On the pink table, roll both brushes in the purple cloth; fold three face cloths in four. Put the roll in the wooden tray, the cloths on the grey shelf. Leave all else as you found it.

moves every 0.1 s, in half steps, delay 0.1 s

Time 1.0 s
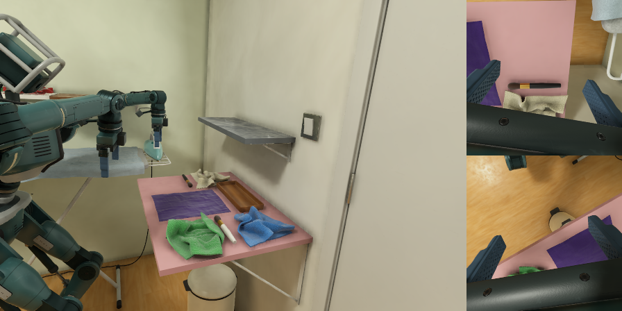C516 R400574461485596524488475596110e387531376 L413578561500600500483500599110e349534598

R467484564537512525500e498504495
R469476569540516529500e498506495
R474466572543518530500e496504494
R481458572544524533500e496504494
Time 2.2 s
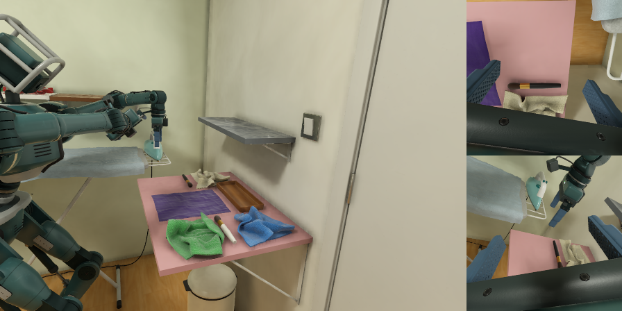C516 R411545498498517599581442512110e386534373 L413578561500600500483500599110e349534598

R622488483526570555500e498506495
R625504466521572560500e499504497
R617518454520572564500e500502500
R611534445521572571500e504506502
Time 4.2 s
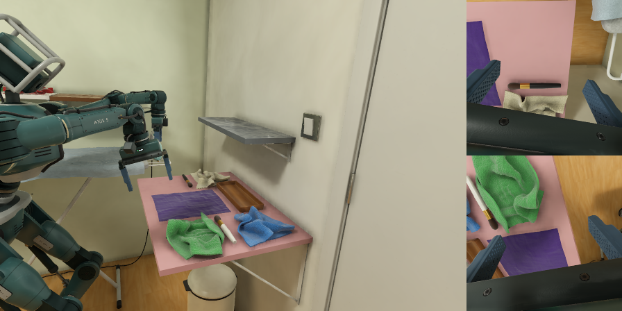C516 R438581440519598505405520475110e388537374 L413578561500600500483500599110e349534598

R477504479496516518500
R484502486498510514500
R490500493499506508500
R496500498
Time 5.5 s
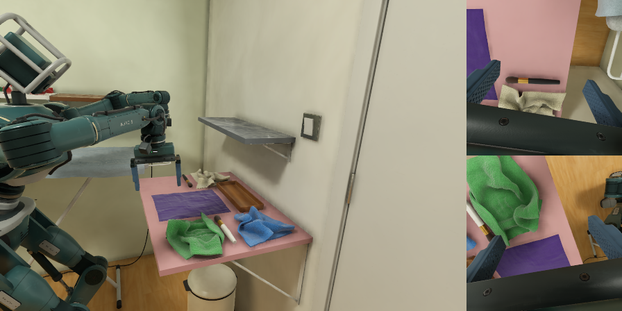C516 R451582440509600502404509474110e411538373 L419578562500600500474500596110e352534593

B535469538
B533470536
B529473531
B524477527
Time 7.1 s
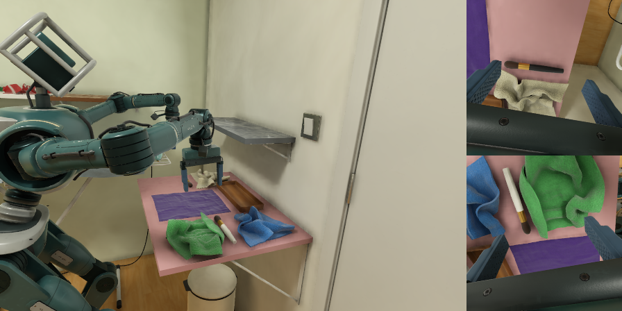C516 R479585449508600504409509460095e449539377 L430582564500600501474499597099e358535584

R512522508500500500494 L513524499501532498492
R512522508 L513526499501532498500
R512522508500500500494 L513524499502532501494
R512522508 L513524499503532499500
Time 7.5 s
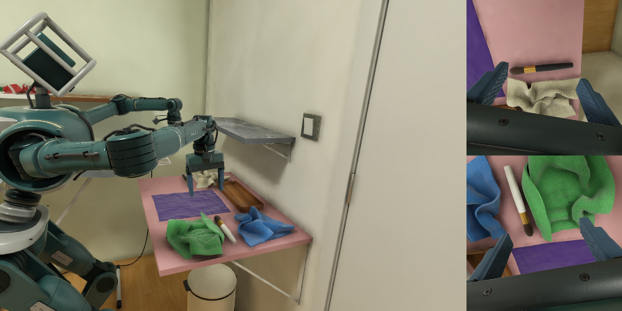C516 R482590450508600503409509461083e450541379 L432587564501600502499498600085e361538584

R512522508500500500494 L515524500503532499494
R512522508 L513524501503532499500e510506498
R514522508500500500495 L513524501503532499495e510506498
R512522508 L513524499501532498500e507508499
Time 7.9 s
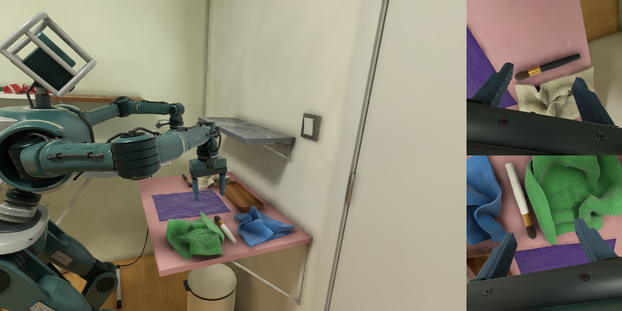C516 R485595452508600503409509461072e451542381 L435592564502600503523496597074e363540584

R512522508500500500494 L513524499501532498494e510508498
R512522508 L513524499503532499500
R512522508500500500494 L513524499503530499494
R513522506 L513524499503532499500
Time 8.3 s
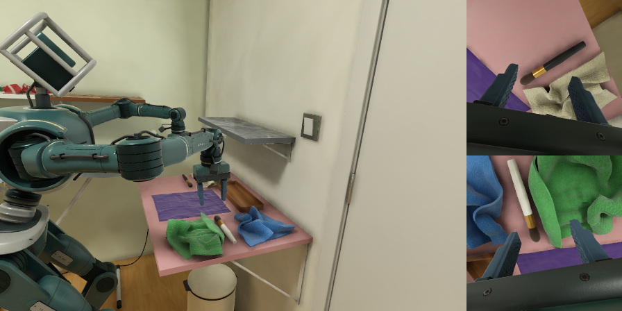C516 R487599454508600503408508461060e452544383 L438598564504600504545495589062e365542583

R512520508501500498494 L513524499502532501494
R512522508 L513524499501530498500
R512522508500500500494 L513526499501530498495
R512520508 L513524499503532499500
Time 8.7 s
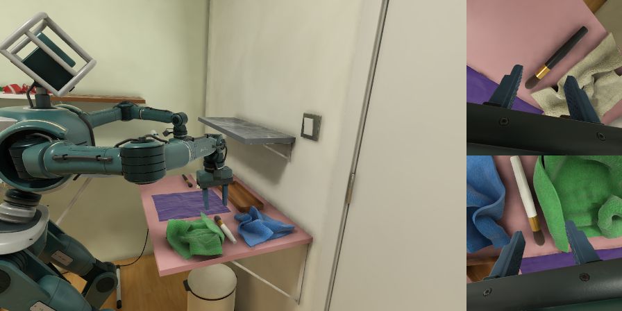C516 R490604456508600504409509461048e453547386 L441603564505600504565494576051e367545583

R512522508500500500494 L515524500503532499494
R512522508 L515524500503532499500
R512520508500500500494e504502515 L513524499503532499494e511506496
R512522508 L513524499501532498500e508506497
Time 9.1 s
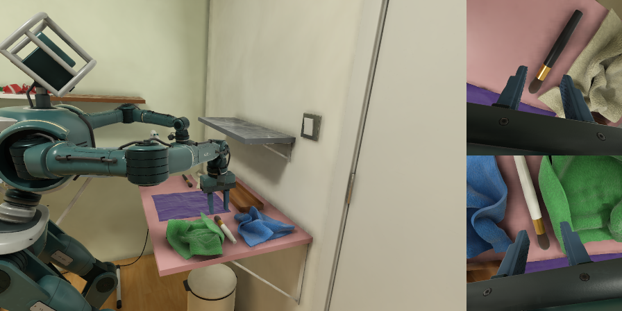C516 R493609457508600503408508461036e454548389 L444608564507600504582492557039e369547582

R512522508500498500497 L513522499501530498500e508508497
R508518506 L511518500503524499500
R506510505 L506514501502518501500
R503504503
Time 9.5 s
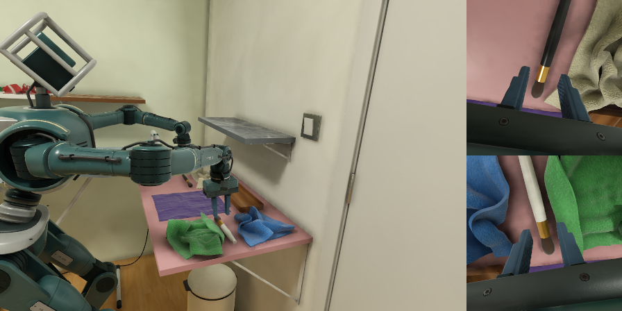C516 R495612459507600503409508460033e455550391 L447612564508600504591491541039e371549582

R502502501 L501502498500502500497
hold
hold
hold
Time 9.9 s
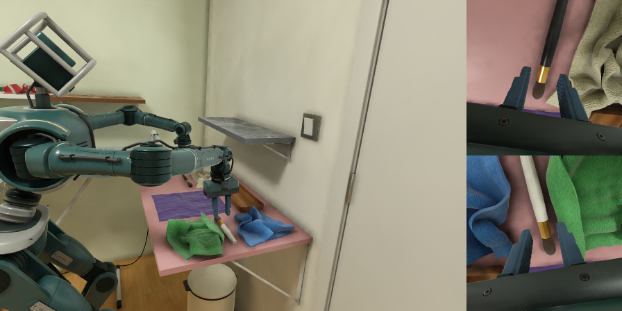C516 R495613459508600503409508460033e455550391 L447613563508600504591491540036e371549581

hold
R500506500 L501506503
R502516501 L501516503
R504528502 L503528503
R504534500 L503534503
R504536500 L503536503
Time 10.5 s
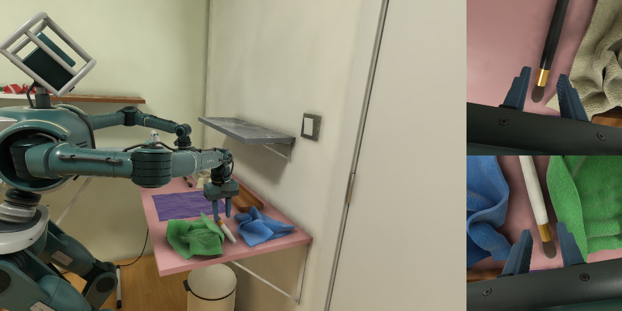C516 R496617459507600503409508460033e456552392 L447617564508600504591491540036e372551581

R504534500 L503534503
R503528499 L501530503
R503520499 L501520503
R500510500 L502510501
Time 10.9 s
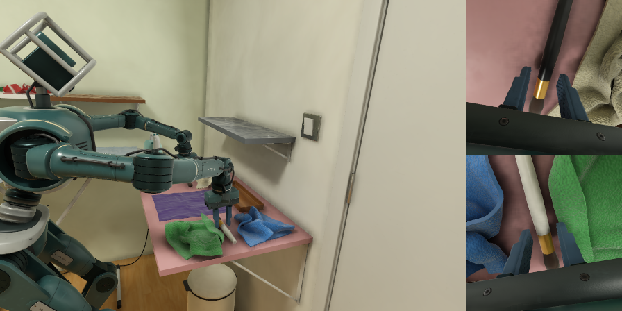C516 R496624459507600503409508460033e456555393 L448624565508600504591491540036e372554581

R500504500
hold
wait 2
R500502500500500500497 L500500500500500500497
hold
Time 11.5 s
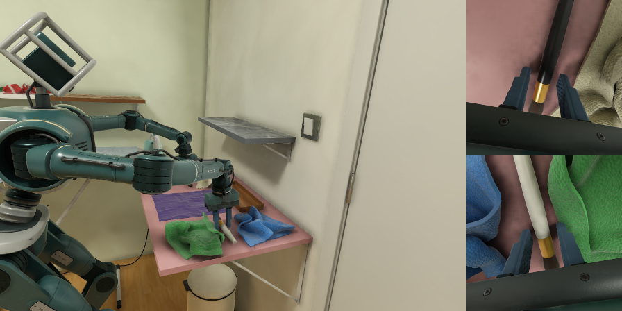C516 R496624459507600503409508460032e456555393 L448624565508600504591491540036e373555581

R500502500501500498497 L500500500500500500497
hold
R500502500500500500497 L500500500500500500497
hold
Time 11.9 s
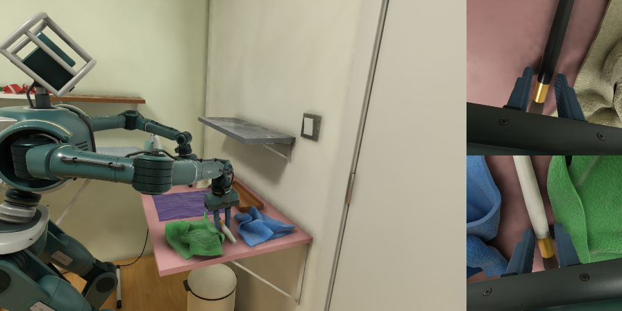C516 R496624459508600504409509460024e456555393 L448624565508600504591491540027e373555581

R500502500500500500497 L500500500500500500497
hold
R501502498500500500497 L500500500500500500497
hold
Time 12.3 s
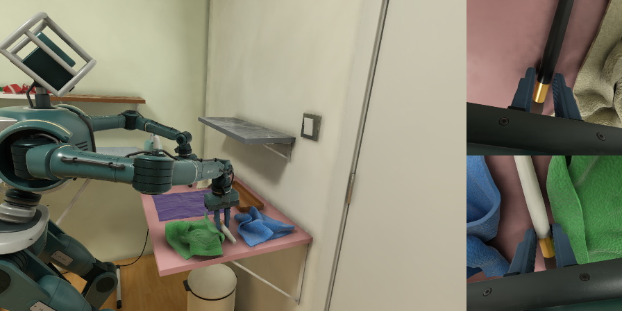C516 R496624459508600504409508460022e456555393 L448624565508600504591491540022e372554581

R502502501500502500497 L500500500500500500497
hold
L502500501500500500497
R500502500
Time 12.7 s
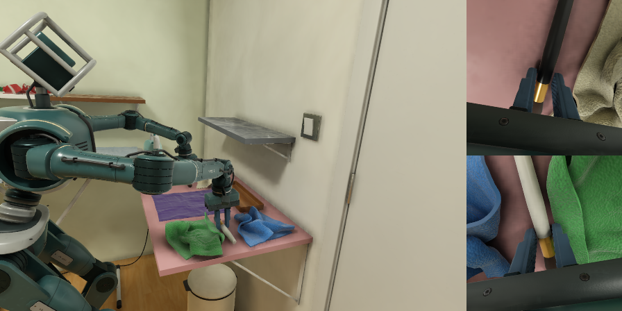C516 R496624459507600503408508461022e456555393 L448624565508600504591491540022e372554581

L500502500
hold
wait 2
R500492500 L500492500
R500478500 L498482499
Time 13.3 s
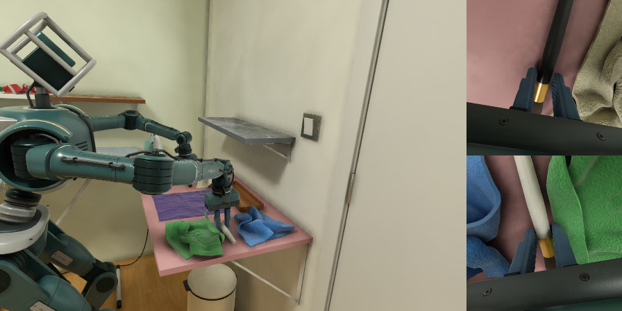C516 R496624459507600503408508461022e456555393 L448624565508600504591491540022e372554581

R500464500 L496470498
R499458502 L492466494e492476503
R492460503499500502500e498474499 L489464486499500502500
R484464506 L487466476498500504500
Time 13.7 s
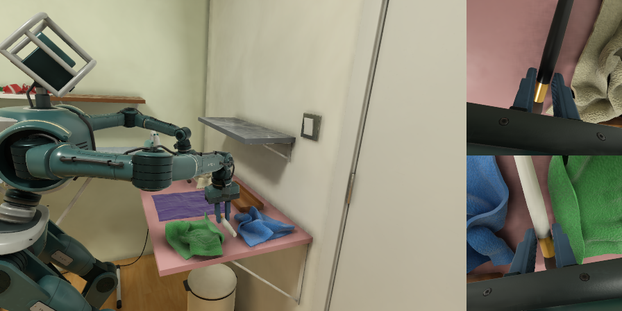C516 R496616459507600503408508460022e456551392 L446617563507600504591492540022e371550582

R475466511498500504500 L484468468498500504500
R468472512 L481470461498500504500
R470480513499500502500 L482478461
R476488509499500502500 L485486469499500502500
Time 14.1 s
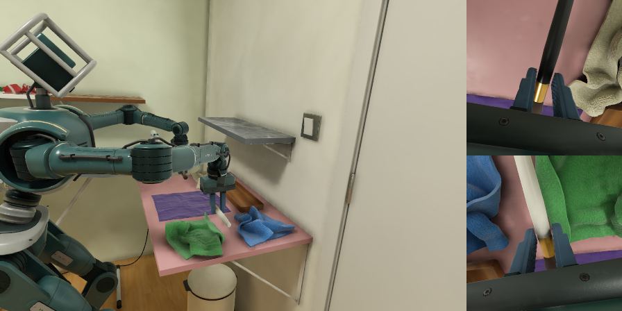C516 R490610461506600502408506460022e455548392 L442611556505600503591494540022e370548582

R487494505 L492494483
hold
hold
L504500482
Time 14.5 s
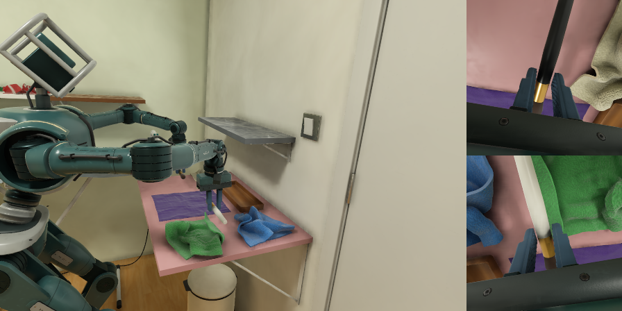C516 R488609462505600502408505460022e455548392 L441610553505600503591495540022e370547582

L505500460
L506502437
L508502424e537492477
L508504418
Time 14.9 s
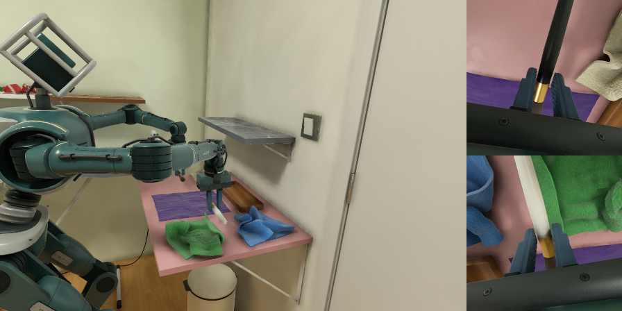C516 R488609462505600502408505460022e455548392 L443611542505600503591495540022e376547578

L509506416499500497500
L508508420
L506508419
L505510421
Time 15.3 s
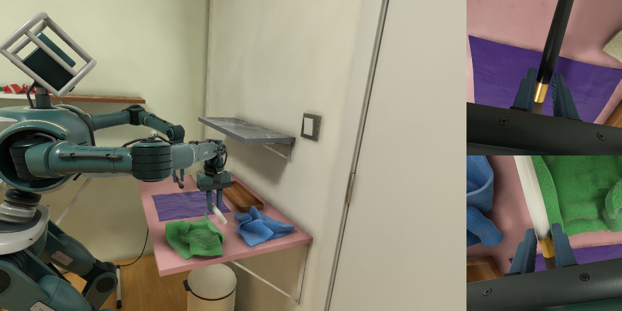C516 R488609462505600502408505460022e455548392 L444612524506600502591494540022e385547571

L505512421e543498458
L506514419501500498500
L506518419
L504528423501500498500
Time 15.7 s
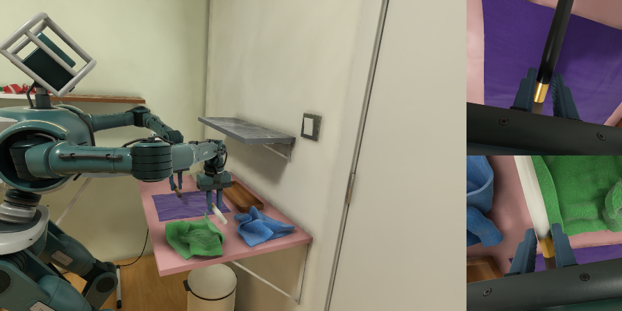C516 R488609462505600502408505460022e455548392 L445615506506600503591493540022e395548561

L502534437500500496500
L500532465
L500526489
L500518500
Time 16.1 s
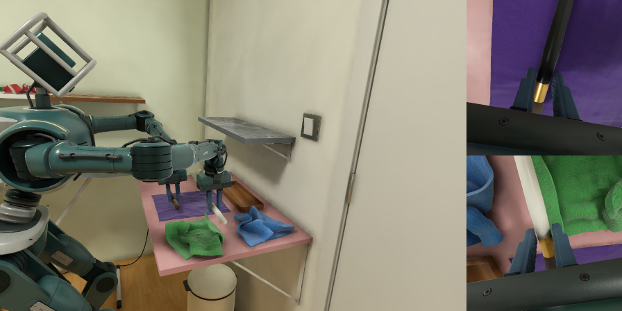C516 R488609462505600502408505460022e455548392 L446622498508600503591491540022e399552556

L500512500
L500506500
hold
hold
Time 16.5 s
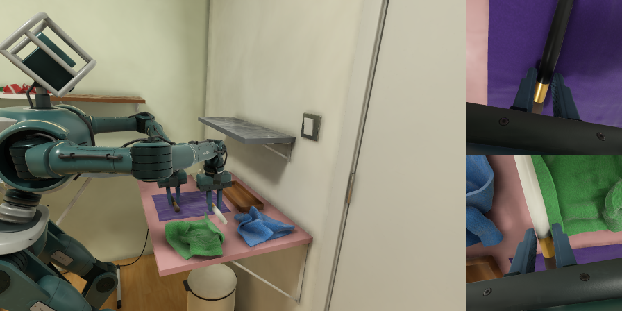C516 R488609462505600502408505460022e455548392 L446624498508600503591491540022e399553556

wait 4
L500500500502500501508
hold
hold
hold
